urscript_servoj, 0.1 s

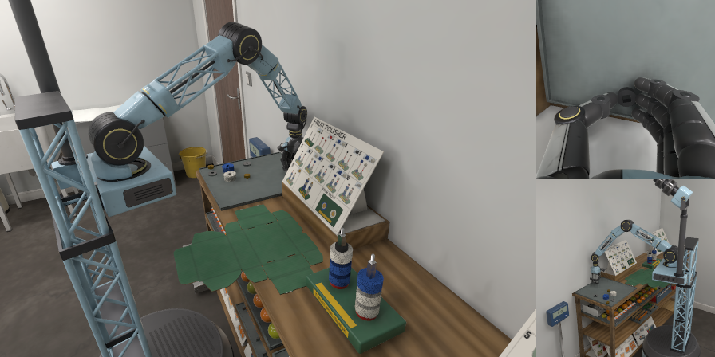R joints 2 59 14 84 -19 40 -69, 818 99 32, -1 0 -100, 1 100 0, 29, tips 0 -25 175, 30 23 177, 0 27 178, -30 23 177. Torso joints 631. Base. Camera -86 -1053 740, 48 75 -45, 83 -56 -5
servoj([0.0269, 1.0220, 0.2442, 1.4615, -0.3269, 0.7043, -1.2067])
rq_move(207)
set_thumb([0.000, -0.025, 0.175])
set_index([0.030, 0.023, 0.177])
set_middle([0.000, 0.027, 0.178])
set_ring([-0.030, 0.023, 0.177])
set_torso([0.631])
set_base([0.000, 0.000, 0.0000])

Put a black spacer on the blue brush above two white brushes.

servoj([0.0265, 1.0150, 0.2444, 1.4636, -0.3265, 0.7097, -1.2058])
rq_move(232)
set_thumb([0.000, -0.020, 0.173])
set_index([0.030, 0.021, 0.177])
set_middle([0.000, 0.020, 0.177])
set_ring([-0.030, 0.020, 0.177])
set_base([0.000, 0.000, 0.0004])
